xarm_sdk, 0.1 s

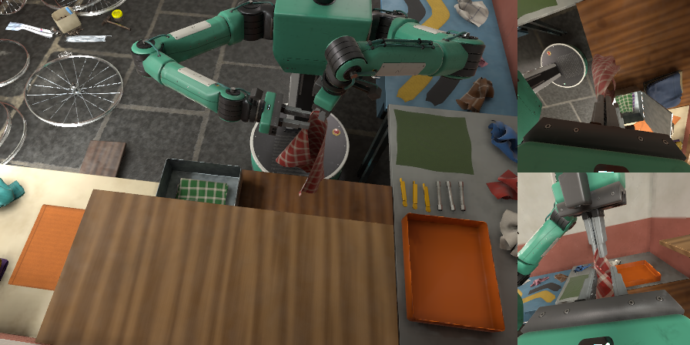R 560 -26 469, 4 99 -10, 100 -4 -1, 26. L 560 18 499, -3 -7 -100, 90 -43 1, 2. Base. Camera 1161 -70 1277, -46 -7 -88, -13 99 -1
right.set_servo_cartesian([559.7, -26.4, 468.7, -174.5, -84.3, 82.2])
right.set_gripper_position(202)
left.set_servo_cartesian([560.0, 18.1, 499.4, 179.7, 4.4, 64.5])
left.set_gripper_position(14)
base.move(0.0, 0.0, 0.0)

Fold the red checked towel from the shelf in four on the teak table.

right.set_servo_cartesian([559.5, -7.6, 468.8, -174.1, -84.3, 81.8])
left.set_servo_cartesian([560.1, 18.1, 499.2, 179.7, 4.4, 64.5])
left.set_gripper_position(0)
